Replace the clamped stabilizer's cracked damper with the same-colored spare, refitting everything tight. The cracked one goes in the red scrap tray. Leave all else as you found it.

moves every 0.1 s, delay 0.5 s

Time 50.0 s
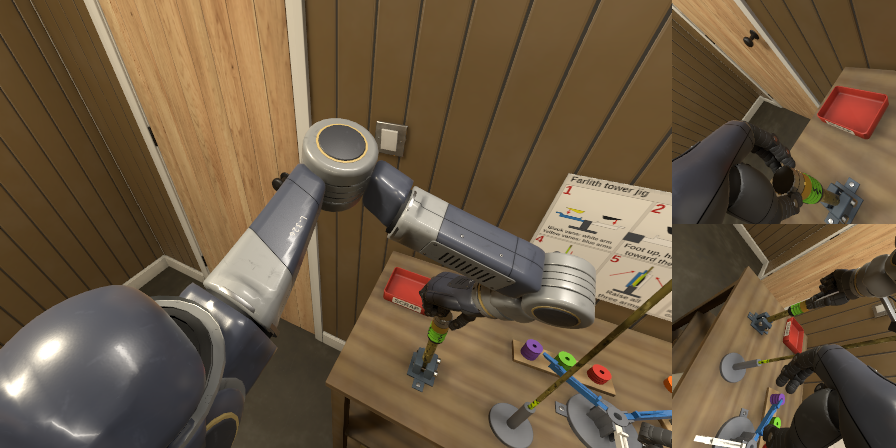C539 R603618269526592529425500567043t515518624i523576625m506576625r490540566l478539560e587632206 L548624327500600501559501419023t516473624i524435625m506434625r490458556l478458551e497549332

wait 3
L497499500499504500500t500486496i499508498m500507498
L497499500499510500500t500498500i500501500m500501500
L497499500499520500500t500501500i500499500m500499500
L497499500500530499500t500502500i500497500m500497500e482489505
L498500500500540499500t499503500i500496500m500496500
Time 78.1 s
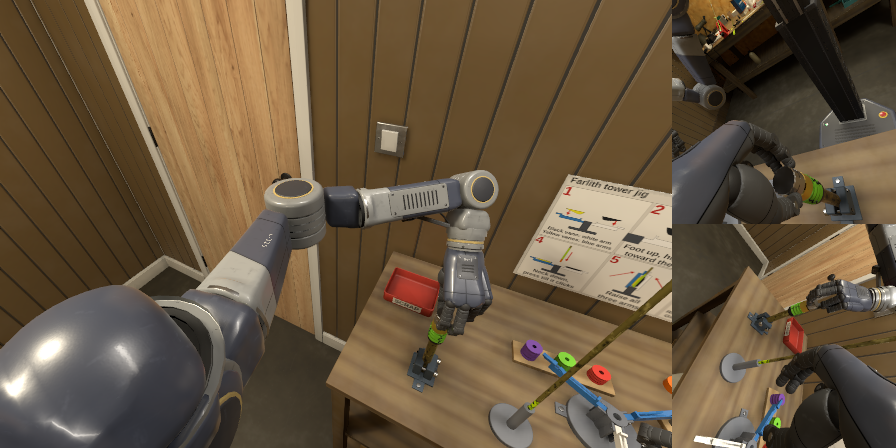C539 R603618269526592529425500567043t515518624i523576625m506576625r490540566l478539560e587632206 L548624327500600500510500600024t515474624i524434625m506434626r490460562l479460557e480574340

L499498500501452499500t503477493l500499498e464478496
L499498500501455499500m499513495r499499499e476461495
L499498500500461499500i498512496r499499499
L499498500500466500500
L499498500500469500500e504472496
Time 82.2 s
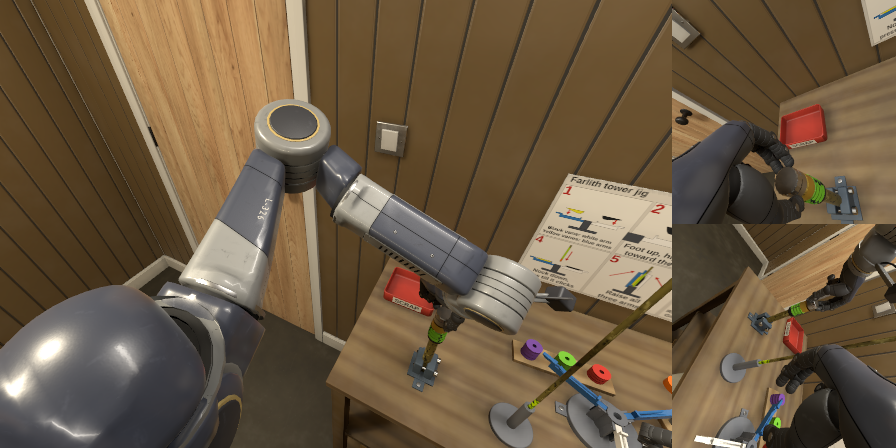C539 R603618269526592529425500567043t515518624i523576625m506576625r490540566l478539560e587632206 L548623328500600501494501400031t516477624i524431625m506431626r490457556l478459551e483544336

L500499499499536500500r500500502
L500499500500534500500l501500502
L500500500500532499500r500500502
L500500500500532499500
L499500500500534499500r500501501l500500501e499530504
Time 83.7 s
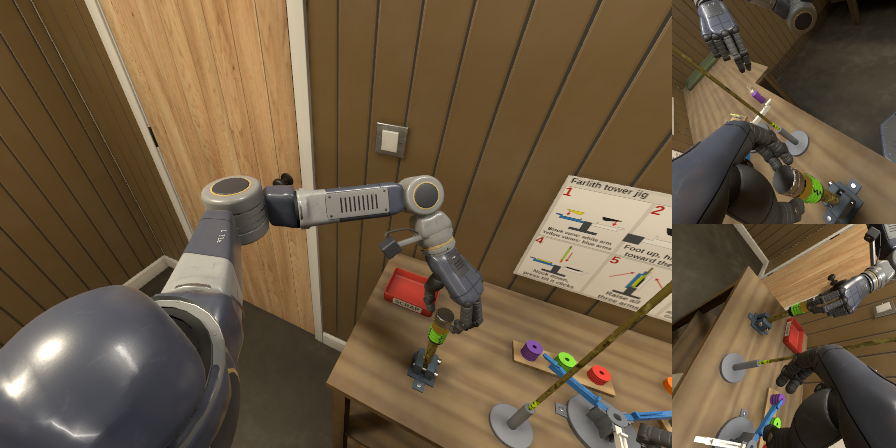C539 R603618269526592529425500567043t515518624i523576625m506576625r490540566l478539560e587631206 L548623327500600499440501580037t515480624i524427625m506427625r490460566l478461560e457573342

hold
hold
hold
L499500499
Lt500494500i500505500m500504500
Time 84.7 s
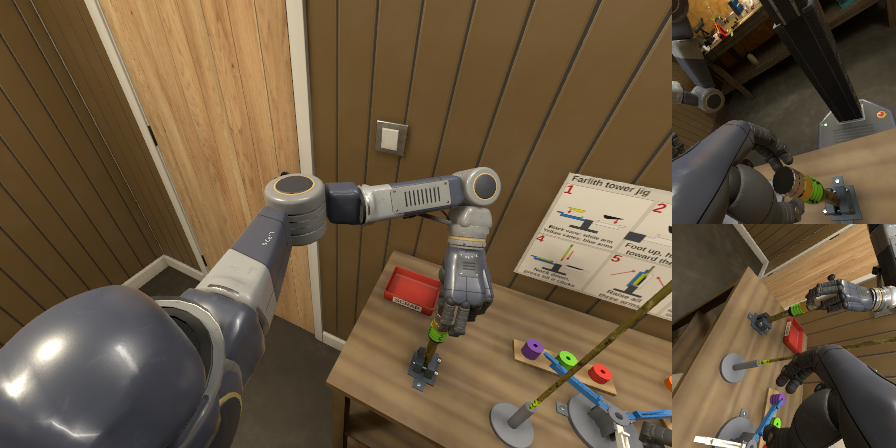C539 R603617269526592529425500567043t515518624i523576625m506576625r490540566l478539560e588631206 L548623327500600500514500599037t515479624i524427625m506427625r490460566l478461560e481572340

Lt501490498i499503499m500502499r500500499l501500499
Lt502480495i499506498m500506498r500500497l501500497
Lt503473491i498510496m500510496
Lt503476492i499511497r500500497
Lt503476492i498512496m500512495r500500497l501499497
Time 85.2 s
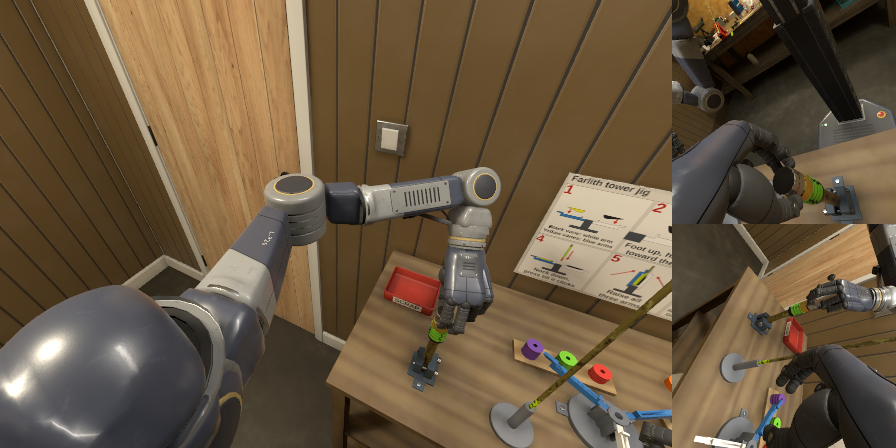C539 R603617269526592529425500567043t515518624i523576625m506576625r490540566l478539560e588631206 L548623327500600500514500599027t515476625i524434626m506433625r490460566l478461560e481572340

Le502506499
Lm499511496r500500497e502514498
L499499499500497500500r500500497l500500498
L499499499500486500500
L499499499500473500500r500499497l500500498e475504505
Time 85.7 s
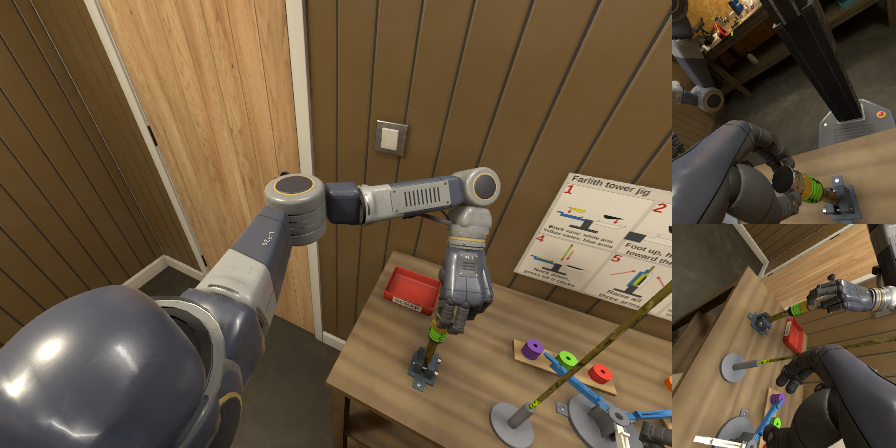C539 R603617269526592529425500567043t515518624i523576625m506576625r490540566l478539560e588631206 L548623328500600500514500599024t515472624i524434625m506433625r490460563l479461557e481572340

L499499499500460500500
L499498499500451500500
L499498499500447499500r499499499l500499499
L499498500500447499500
L499498500499450500500e461492497
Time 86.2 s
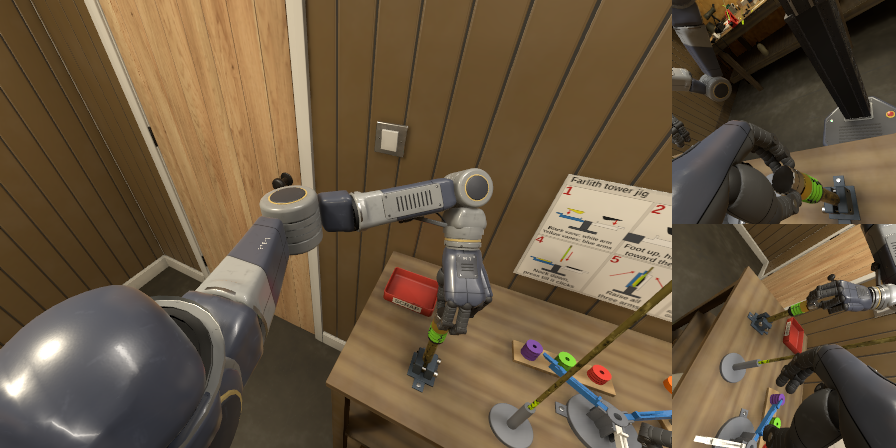C539 R603618269526592529425500567043t515518624i523576625m506576625r490540566l478539560e587632206 L548624328500600500499500600023t515472624i523434625m505433625r490460559l479460553e479577340

L500498500500452500500t502477493r500498499l500499499
L500498500500456500500
L499498500500460499500
Re500500500 L499498500500461500500e498485501
L499498500500461500500
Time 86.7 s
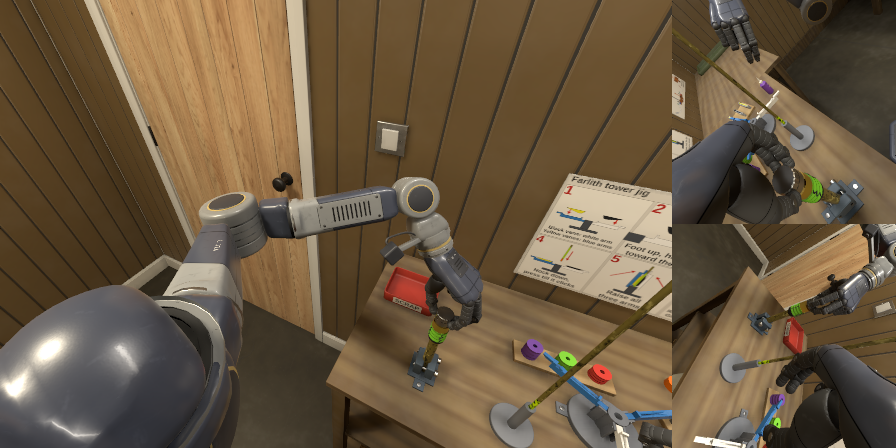C539 R603617269526592529425500567043t515518624i523576625m506576625r490540566l478539560e588632206 L548623327500600500419500558023t515472624i523434625m505433625r490459557l479459551e455581341

L499498500500461500500
L499498500500460500500
L499498501500456500500
L499497501501452500500e548495504
L499497501501449500500
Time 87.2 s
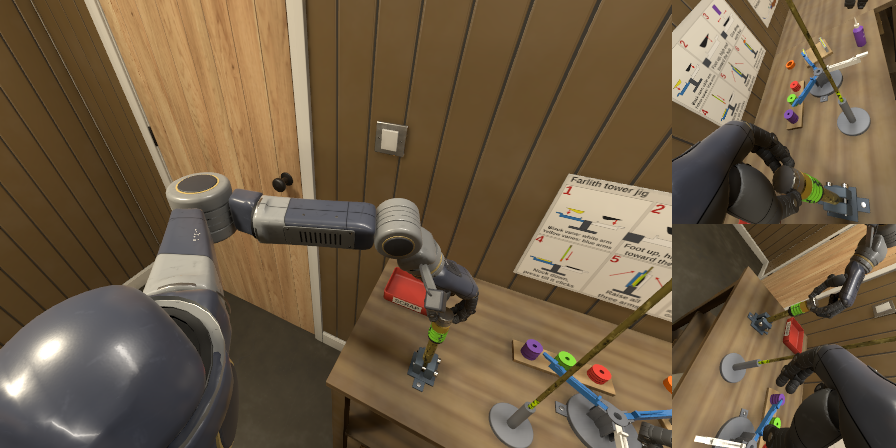C539 R603618269526592529425500567043t515518624i523576625m506576625r490540566l478539560e588632206 L548623327500600500401500483023t515472624i523433625m505433625r490457556l478458551e445572341

L499498501500447500500e559500495
L498499500500446501500t500476492e558488490
L498499500500446501500e553472486
L498499500500446501500e546463482
L498499500500450501500e538465480
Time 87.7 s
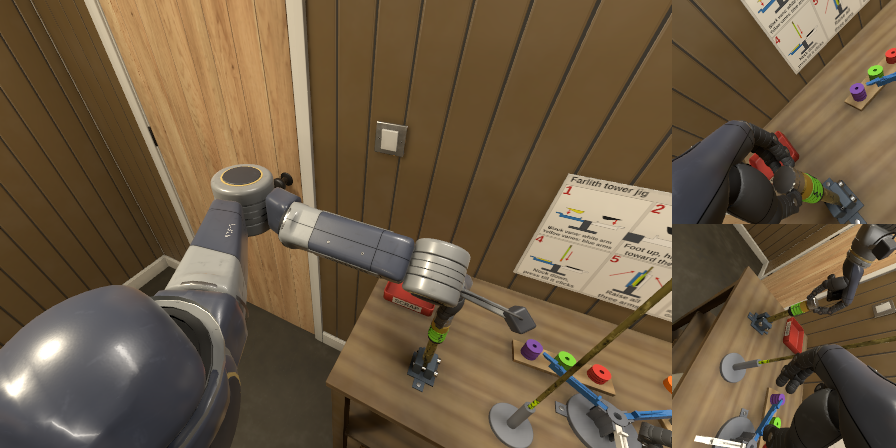C539 R603618269526592529425500567043t515518624i523576625m506576625r490540566l478539560e587632206 L548623327500600500446500416024t515472624i523434625m505433625r490457556l478458551e461569343

L498498500500468501500e521479487
hold
hold
hold
Rt500498500i500501500m500501500 L498494499500503499500e498492499
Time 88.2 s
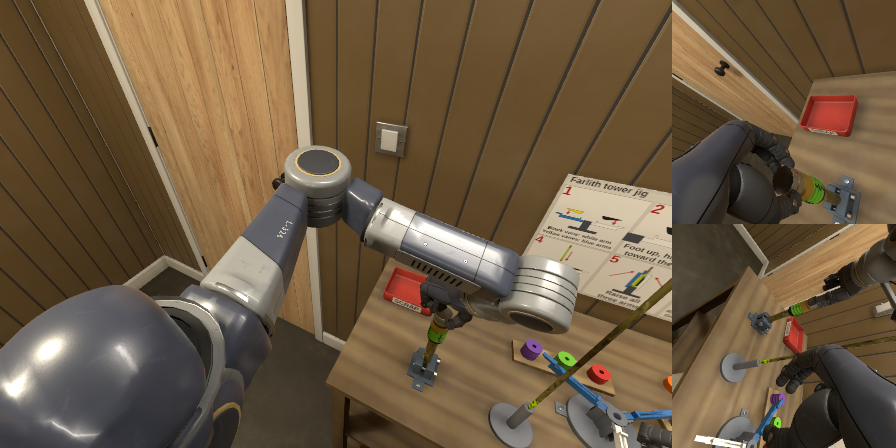C539 R603618269526592529425500567043t515518624i523576625m506576625r490540566l478539560e587632206 L548623328500600500543500410023t515472624i523434625m505433625r490457556l478458551e490560337

L499488500500506500500e496484498
L495483502500510500500e489478499
L490482505500514500500e481476501
L481487512500517500500
L474495517500518500500
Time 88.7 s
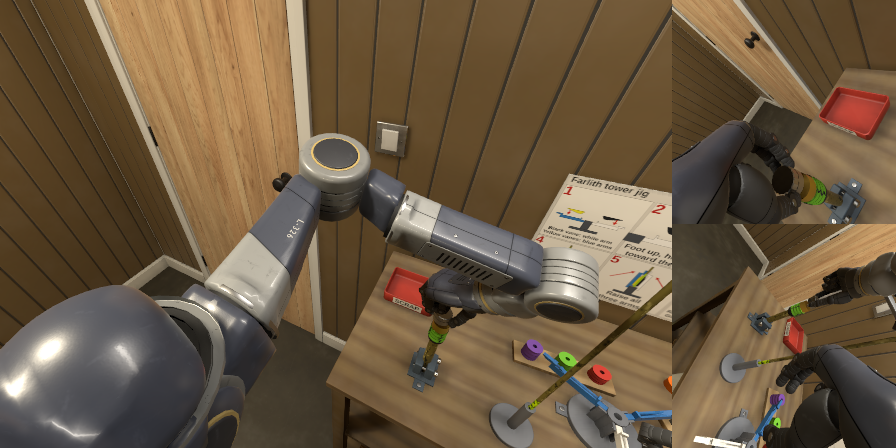C539 R603618269526592529425500567043t515518624i523576625m506576625r490540566l478539560e588632206 L548622327499600500559501419023t514472624i523434625m505433625r490457556l478458551e496554334

L472500519499518500500e455500512
L475502518499518500500e455507511
L479506515500517500500e459510509
L482511512500517499500e461514507
L486517509500518499500e465520506
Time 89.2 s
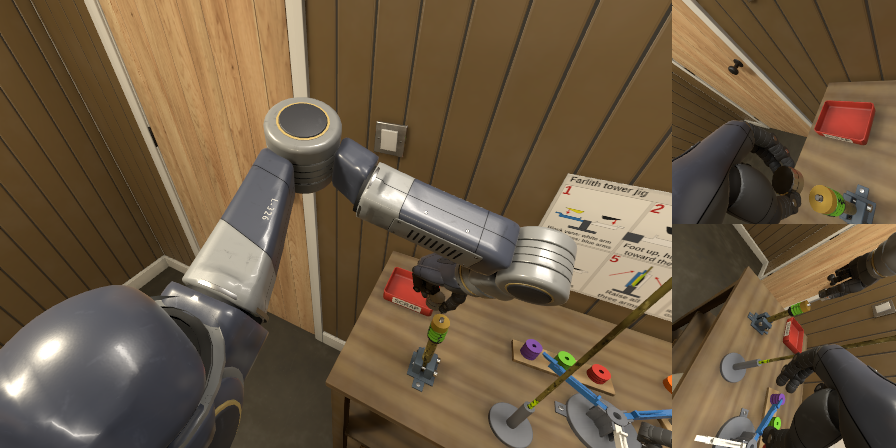C539 R603618269526592529425500567046t514516624i523577625m506577625r490540566l478539560e587632206 L542615332500600501537501407023t514472624i523434625m505433625r490457556l478458551e486543335

R500500500 L489521506501518500500e471519504
R503504505500501500500e502499497 L492527504501518500500e477516502
R507508512499503501500e504497494 L494532503500518500500e481516501
R513514521499507502500e508495493 L497534501500518500500e485517501
R517520529499509503500e507496499 L499534499500517500500e488517501
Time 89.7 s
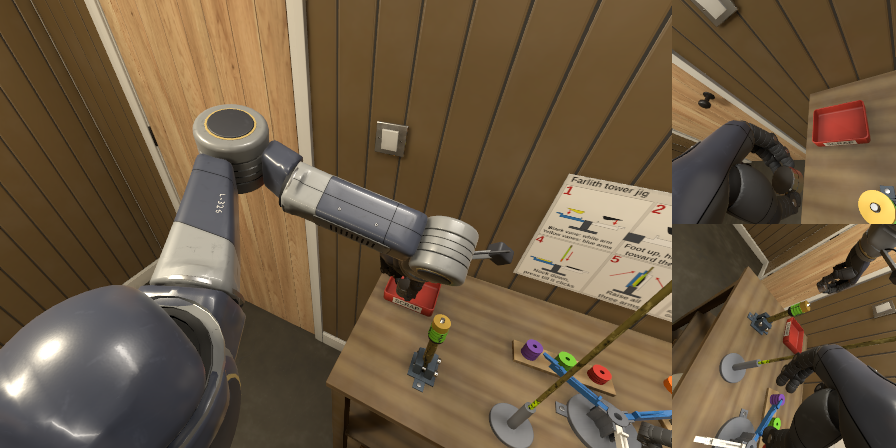C539 R603618269526592529425500567046t514516624i523577625m506577625r490540566l478539560e588632206 L531619340500600500503500400023t514472624i523434625m505433625r490457556l478458551e463547340

R519524535498511504500e505497508 L499534499500517500500e489517500
R519525539498511503500 L499534499500518499500e491517499
R518526540498511503500 L499535499500518499500e492518499
R517526540498512503500 L499534499500518500500e494518499
R516526541499512503500e502495524 L499534499500518500500e494516499
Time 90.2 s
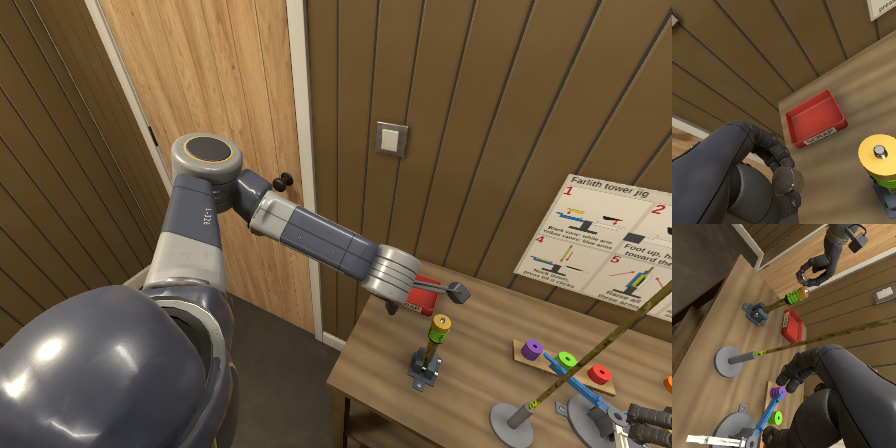C539 R607621275526593526429500570046t514516624i523577625m506577625r490540566l478539560e590630204 L528634342500600500472500404023t514472624i523434625m505433625r490457556l478458551e450557341

R515525542499511504500e501492527 L499533499500517499500e496515499
R514525542498511504500e504489527 L499529500500515499500
R513526542498511503500 L499525499500512500500
R511524541499511503500 L499519499500508500500
R509521537499510503500 L500514499
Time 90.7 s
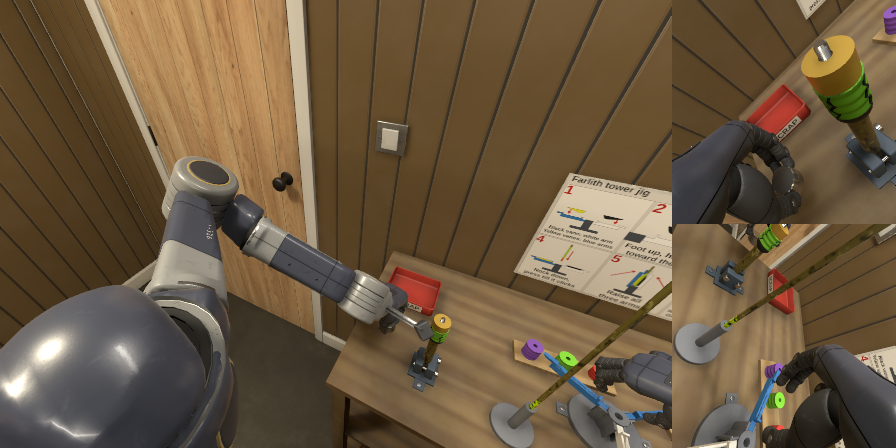C539 R618637298523596515447499585046t514516624i523577625m506577625r490540566l478539560e593627211 L528655342499600500438499422023t514472624i523434625m505433625r490457556l478458551e445565340

R506516528500508502500 L499512499
R503510518500505501500 L499511498500500500500
R501504508 L500506499
R499500502501501500500 L500501498i499512497m501512495
hold
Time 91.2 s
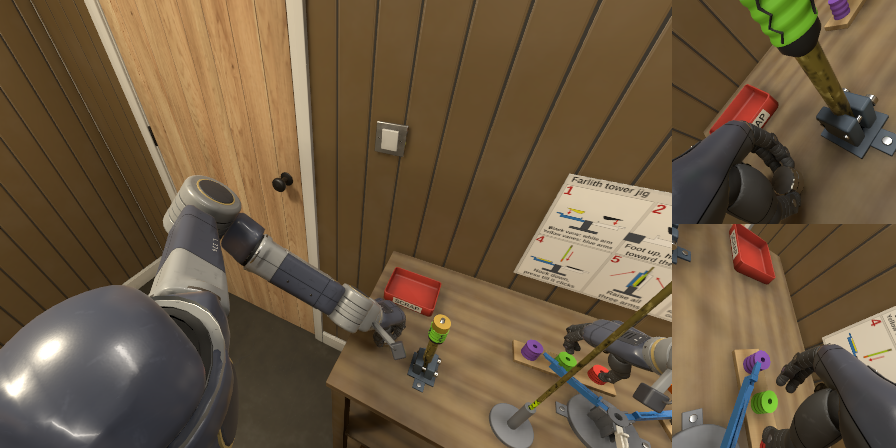C539 R625652321518598506466500594046t514516624i523577625m506577625r490540566l478539560e595622226 L528671342500600500422499438023t514472624i523434625m505433625r490457556l478458551e444573340

hold
R500499499
hold
L500499499
Lt504477492m499512495
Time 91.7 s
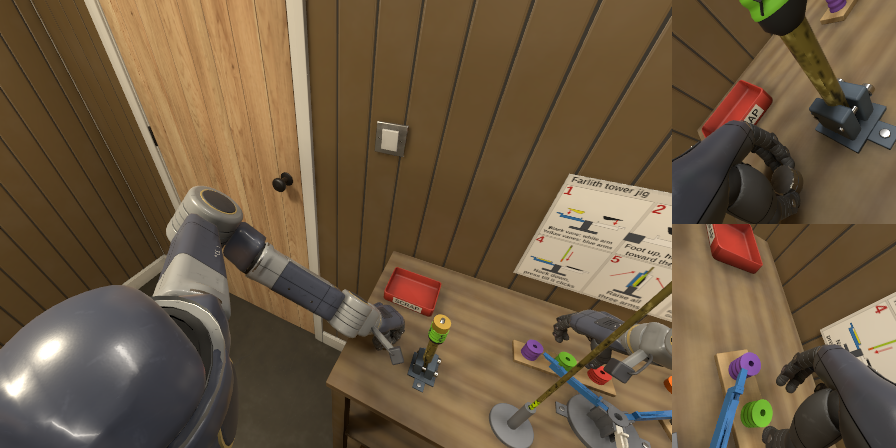C539 R627656328517599505472500596046t514516624i523577625m506577625r490540566l478539560e595619233 L528674342500600500421500438023t513472624i524434625m506433625r490457556l478458551e444578339

hold
hold
hold
hold
hold
hold
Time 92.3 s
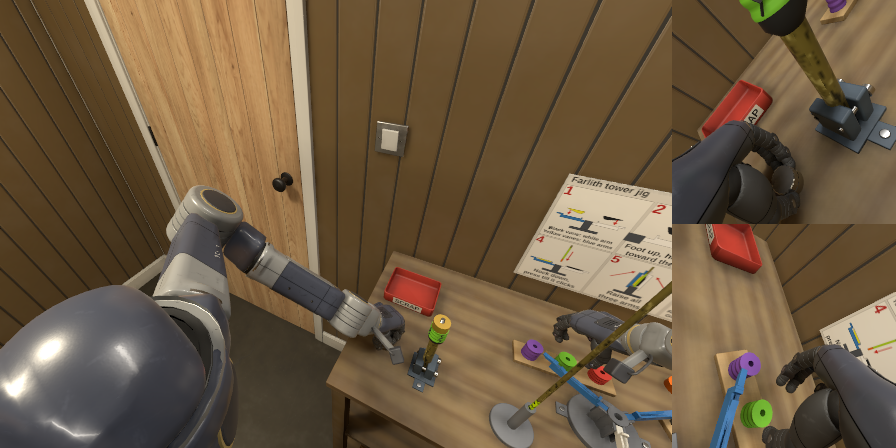C539 R627656328517598505472500596046t514516624i523577625m506577625r490540566l478539560e595619233 L528674342500600500422499438023t513472624i524434625m507433625r490457556l478458551e444578339

Rt501501500 Lt503484495i498508498m500508497
Lt501495499i500502499m500503499
Lt500501500i500499500m500499500
Lt499502500i500498500m500497500
Lt500503500i500497500m500497500
Lt500505500i500496500m500496500
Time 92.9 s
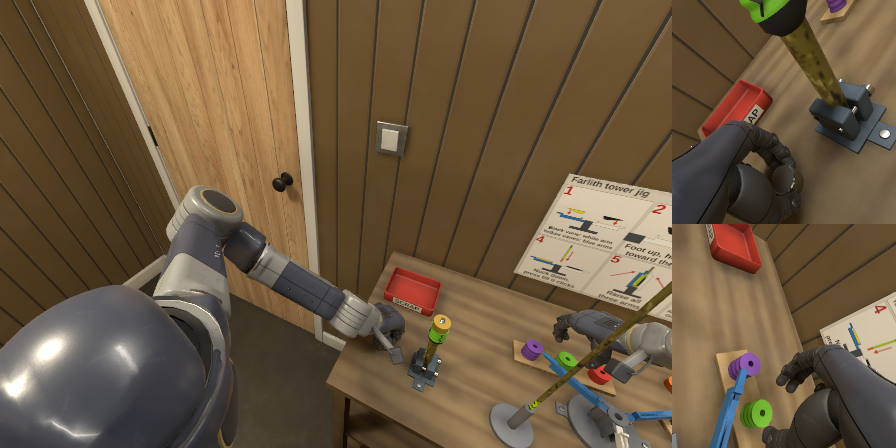C539 R627656328517598505472500596046t514516624i523577625m506577625r490540566l478539560e595619233 L528674342500600500422499438023t514472624i524434625m506433625r490457556l478458551e444578339

Lt501509500i500491500m500491500r500501502l500501501
Lm500494500r500502506l500502505
Lm500496500r500502505l500501504
Lr500503505l501501506
Lr500502503
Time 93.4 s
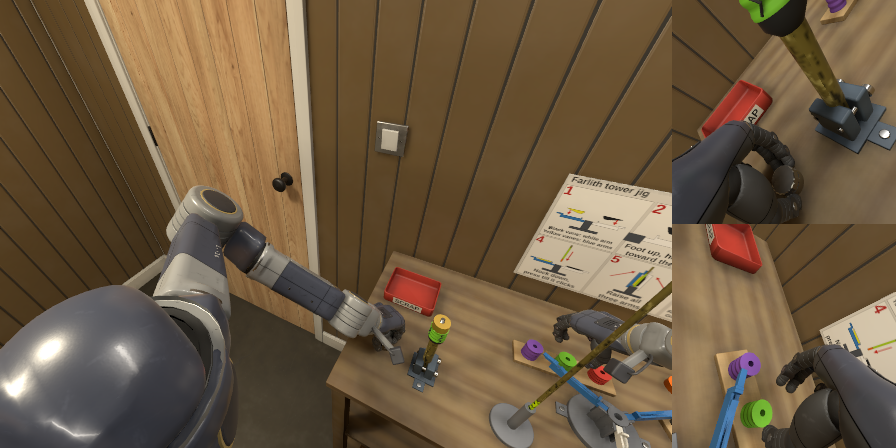C539 R627656328517598505472500596045t515517624i523577625m506577625r490540566l478539560e595619233 L528674342500600500422499438029t514475624i524431625m507430625r490457556l478458551e444578339

Lr500501503l501501504
Ll500500502
Lr500500502e491512496
Lr500499501l500500501e482526490
Lr500499501e480530487
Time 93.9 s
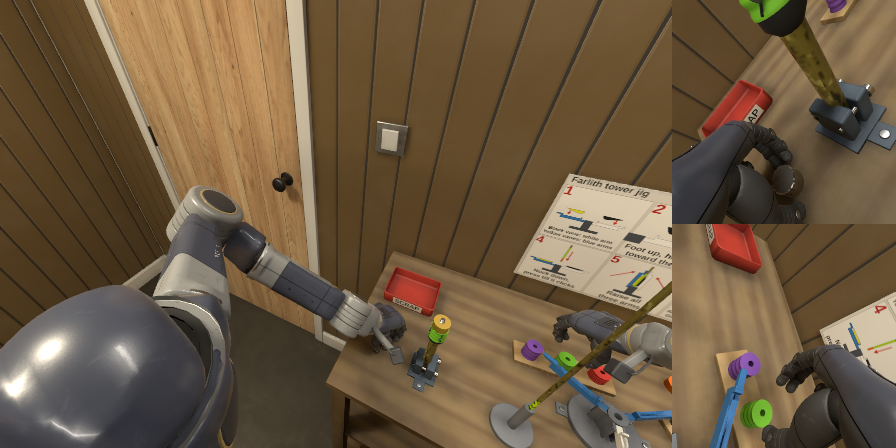C539 R627656328517598505472500596045t515517624i523577625m506577625r490540566l478539560e595619233 L528674342500600500422499438045t515484624i524423625m507423625r490460562l478460556e444578339

Lr500499501e482531485
Le484532483
Le486532481
Le489533479
Le491534477
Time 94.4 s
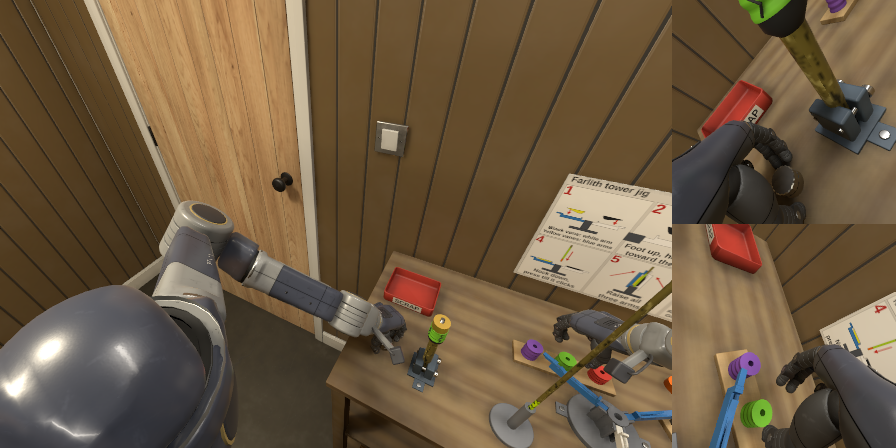C539 R627656328517598505472500596045t515517624i523577625m506577625r490540566l478539560e595619233 L528674342500600499422499438045t515484624i524423625m507423625r490460565l479461559e440584337

Le494534475
Le497533473
Le500532471
Le503532470
Le506530470
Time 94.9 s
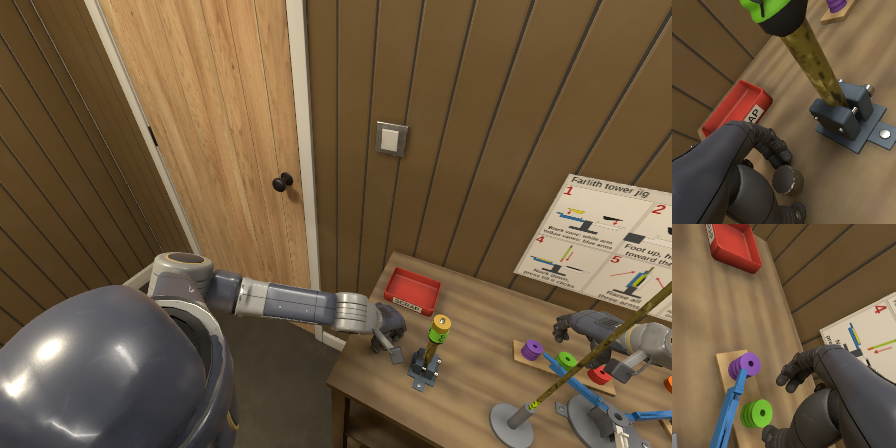C539 R627656328517598505472500596045t515517624i523577625m506577625r490540566l478539560e595619233 L528674342500600500422499438045t515484624i524423625m507423625r490460566l479461560e431601327

L500495499e506519480
L499488499e502505495
L499479499501502500500
L499471500501503500500
L500463498502507500500
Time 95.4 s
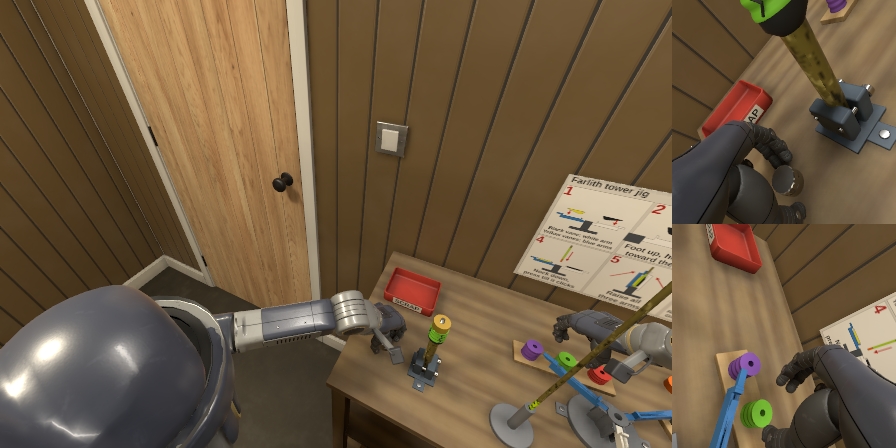C539 R627656328517598505472500596045t515517625i523577625m506577625r490540566l478539560e595619233 L528674342500600499422499438045t515484624i524423625m507423625r490460566l479461560e430620311

L500457497504512501500
L499453497505515501500
L499451497506516501500e495469526
L500451498506517501500e496466526
L500451498505517501500e498467523
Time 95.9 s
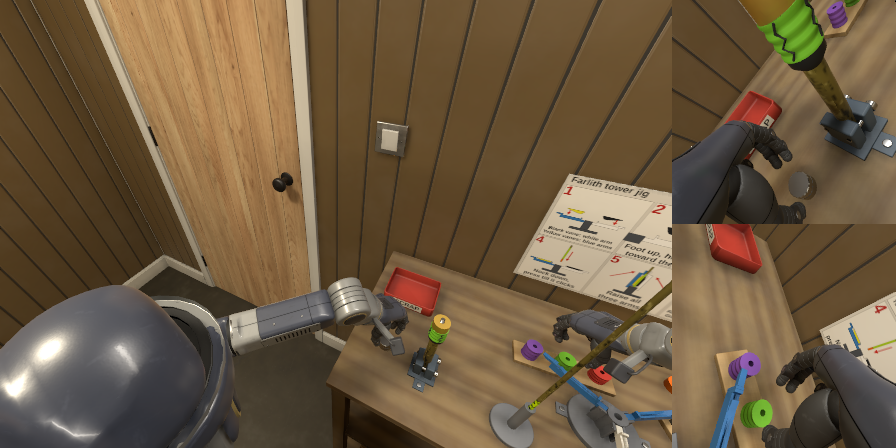C539 R627656328517598505472500596045t515517624i523577625m506577625r490540566l478539560e595619233 L528664342500600501419500441045t515484624i524423625m507423625r490460566l479461560e430622309

L500452496505516501500e500470519
L502453494505516501500e503470518
L506459491505516501500e508473517
L511468486506516501500e512478516
L516479481506516501500e517484515
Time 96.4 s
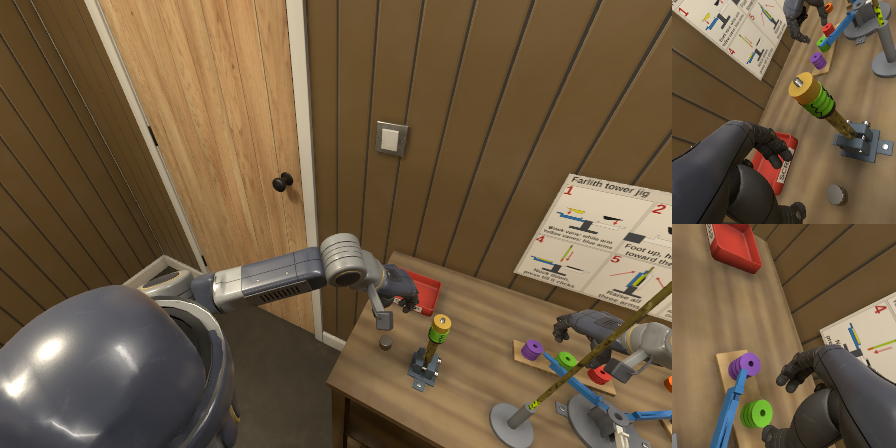C539 R627656328517598505472500596045t515517624i523577625m506577625r490540566l478539560e595619233 L528640342499599511407503464045t515484624i524423625m507423625r490460566l479461560e428607321

L522488477505516501500e523488515
L526497473505516501500
L529503470505515501500
R501504499 L526511478504512500500
R502512500 L518518491503508500500
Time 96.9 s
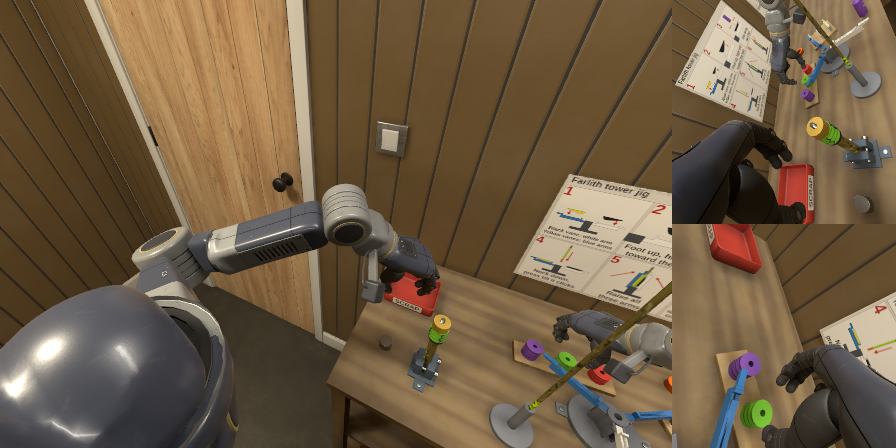C539 R627656328517598505472500596045t515517624i523577625m506577625r490540566l478539560e595619233 L532616337503597522400503499045t515484624i524423625m507423625r490460566l479461560e430592331

R502520501 L510523500
R502525501 L504524504e499512496
R501524500 L500522504e496510495
R500519499 L499518502
R500511498 L499512500
